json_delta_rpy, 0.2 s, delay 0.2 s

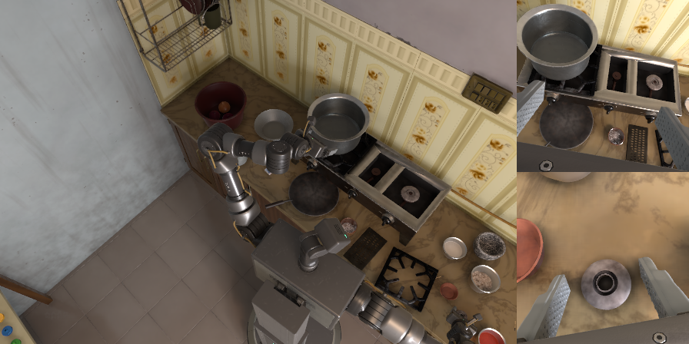R 415 -611 825, 67 -8 -74, -12 -99 0, 70. L 423 193 1515, 74 -10 -66, -14 -99 0, 110. Base. Camera -325 -173 2692, 37 35 -86, 60 -80 -6

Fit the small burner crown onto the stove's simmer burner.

{"right": {"position": {"x": 0.3, "y": -0.2, "z": -0.3}, "grip": 0.59}}
